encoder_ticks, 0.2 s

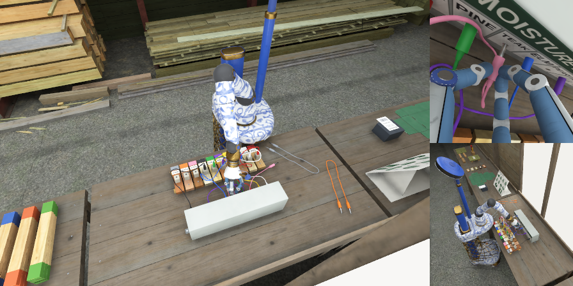R joints 58 35 30 128 -149 14 -161, 489 -238 66, 51 -19 -84, -5 -98 19, 5, tips 0 -21 146, 6 1 148, -4 2 146. Torso joints 579. Base. Camera 962 -457 1092, -61 18 -77, 31 95 -3
2711,2452,2385,3501,356,2204,216,5,0,-21,146,6,1,148,-4,2,146,579,0,0,2048

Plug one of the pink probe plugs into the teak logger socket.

2680,2456,2365,3479,374,2196,212,28,0,4,132,-29,-16,116,28,-16,116,579,0,0,2048
